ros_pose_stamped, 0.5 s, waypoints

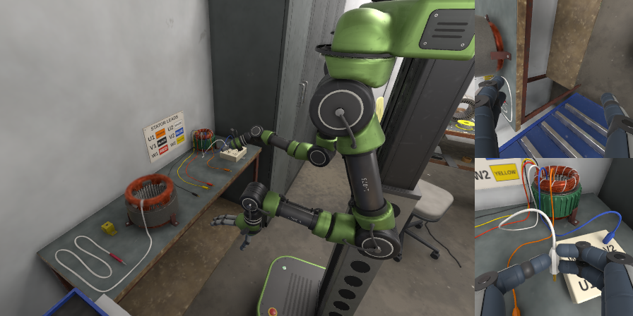R 617 -323 904, 76 -33 -55, -35 -93 8, 6, tips 0 -12 128, 12 11 130, -12 11 130. L 350 220 869, 64 0 -77, -77 0 -64, 126, tips 0 75 145, 12 -74 147, -12 -74 147. Base. Camera 101 746 1578, 32 -78 -53, -92 -38 0
right_pose: {position: {x: 0.6169, y: -0.3230, z: 0.9043}, orientation: {x: 0.870, y: -0.136, z: 0.458, w: 0.120}}
right_gripper: {position: 0.0059}
right_thumb: {thumb_x: 0.0000, thumb_y: -0.0118, thumb_z: 0.1280}
right_index: {index_x: 0.0115, index_y: 0.0111, index_z: 0.1300}
right_middle: {middle_x: -0.0115, middle_y: 0.0112, middle_z: 0.1300}
left_pose: {position: {x: 0.3501, y: 0.2205, z: 0.8693}, orientation: {x: -0.665, y: 0.664, z: -0.241, w: 0.241}}
left_gripper: {position: 0.1261}
left_thumb: {thumb_x: 0.0000, thumb_y: 0.0752, thumb_z: 0.1454}
left_index: {index_x: 0.0115, index_y: -0.0741, index_z: 0.1465}
left_middle: {middle_x: -0.0115, middle_y: -0.0741, middle_z: 0.1465}
base: {forward: 0.0000, left: 0.0000, turn_left: 0.000}

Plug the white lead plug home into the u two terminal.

right_pose: {position: {x: 0.6294, y: -0.3973, z: 0.8988}, orientation: {x: 0.750, y: -0.141, z: 0.623, w: 0.173}}
right_gripper: {position: 0.0000}
right_thumb: {thumb_x: 0.0000, thumb_y: -0.0040, thumb_z: 0.1240}
right_index: {index_x: 0.0115, index_y: 0.0044, index_z: 0.1269}
right_middle: {middle_x: -0.0115, middle_y: 0.0046, middle_z: 0.1269}
left_pose: {position: {x: 0.3501, y: 0.2206, z: 0.8693}, orientation: {x: -0.665, y: 0.664, z: -0.241, w: 0.242}}
base: {forward: -0.0001, left: 0.0002, turn_left: 0.000}
